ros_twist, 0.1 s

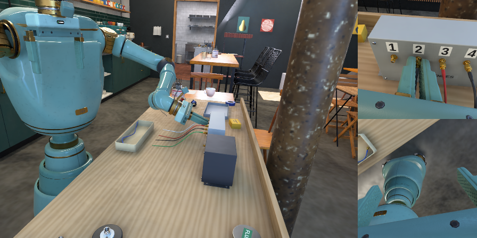R 384 -224 1161, 0 0 -100, 0 -100 0, 110. L 623 225 922, 86 36 -37, 32 -93 -17, 7. Base. Camera 947 -591 1255, -45 82 -35, 87 50 5

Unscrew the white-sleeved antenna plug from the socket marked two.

right_twist: {linear: {x: 0.000, y: 0.000, z: 0.000}, angular: {x: 0.00, y: 0.00, z: 0.00}}
right_gripper: {position: 0.110}
left_twist: {linear: {x: -0.001, y: 0.004, z: 0.002}, angular: {x: -2.02, y: -0.70, z: -0.02}}
left_gripper: {position: 0.005}
cmd_vel: {linear: {x: 0.000, y: 0.000}, angular: {z: 0.00}}
